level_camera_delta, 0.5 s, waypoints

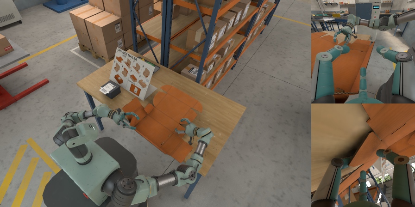R 201 1128 727, -54 59 60, -64 -75 16, 54, tips 0 -15 146, 39 22 147, -39 22 147. L -127 1015 670, 91 15 -37, -26 -49 -83, 74, tips 0 45 147, 39 -22 146, -39 -23 146. Base. Camera 1952, 1 76 64, 100 -1 0

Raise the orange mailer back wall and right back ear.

R476486511514487488501t500501501i500500500m500500500 L500500500500500500499t500501500i500500500m499500500 B500500500
